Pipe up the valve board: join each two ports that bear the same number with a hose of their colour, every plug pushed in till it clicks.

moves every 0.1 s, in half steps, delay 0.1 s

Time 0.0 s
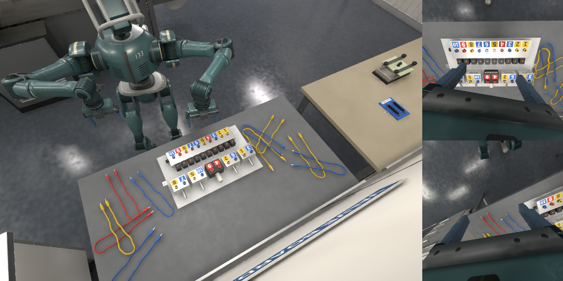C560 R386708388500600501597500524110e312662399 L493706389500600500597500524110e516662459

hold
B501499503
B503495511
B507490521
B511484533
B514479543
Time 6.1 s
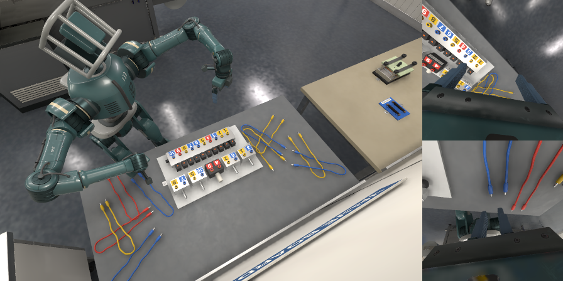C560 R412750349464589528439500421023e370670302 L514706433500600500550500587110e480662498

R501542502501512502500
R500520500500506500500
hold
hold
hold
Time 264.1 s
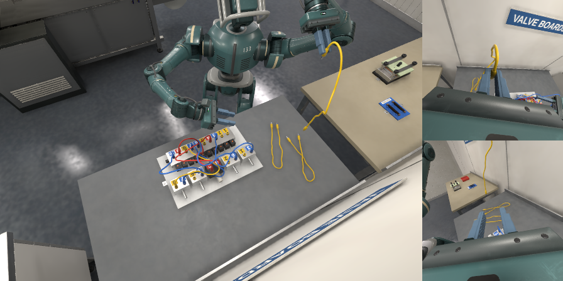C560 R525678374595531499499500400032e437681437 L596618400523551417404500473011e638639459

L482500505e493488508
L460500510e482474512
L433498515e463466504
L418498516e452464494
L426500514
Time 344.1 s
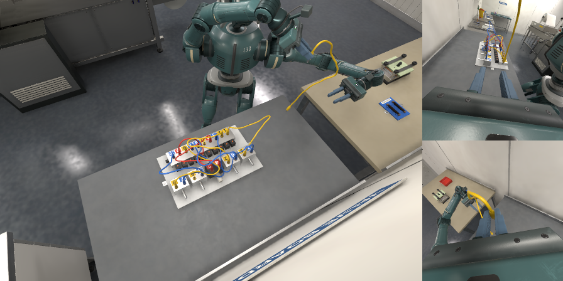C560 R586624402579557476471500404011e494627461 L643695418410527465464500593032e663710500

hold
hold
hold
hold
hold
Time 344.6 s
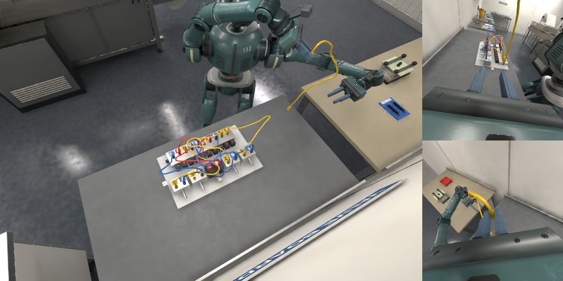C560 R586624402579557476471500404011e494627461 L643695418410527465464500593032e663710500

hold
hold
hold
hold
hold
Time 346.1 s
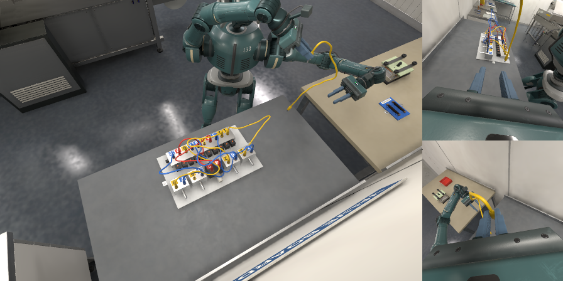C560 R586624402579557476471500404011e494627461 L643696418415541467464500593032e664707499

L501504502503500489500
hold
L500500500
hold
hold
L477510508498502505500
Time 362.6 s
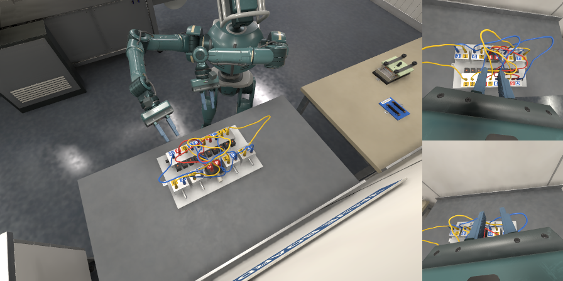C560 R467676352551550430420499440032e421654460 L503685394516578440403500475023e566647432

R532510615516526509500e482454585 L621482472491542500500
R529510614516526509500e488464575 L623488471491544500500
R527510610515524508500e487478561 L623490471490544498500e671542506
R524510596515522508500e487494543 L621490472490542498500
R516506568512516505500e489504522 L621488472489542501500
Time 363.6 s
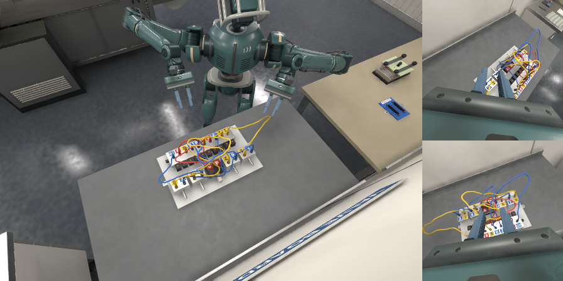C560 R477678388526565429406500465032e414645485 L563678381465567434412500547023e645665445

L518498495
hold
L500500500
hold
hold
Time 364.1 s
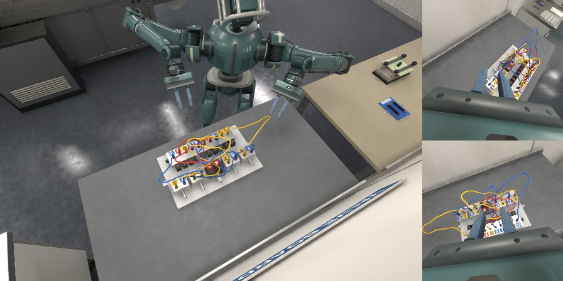C560 R477678388526566430406500465032e414644485 L566678380461566435414500551023e649669449

hold
hold
hold
hold
hold
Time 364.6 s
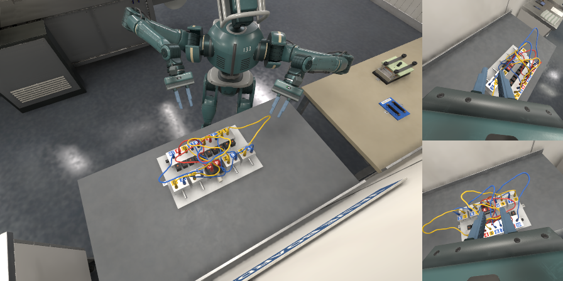C560 R477678388526566430406500465032e414644485 L566678380461566435414500551023e649669449

done
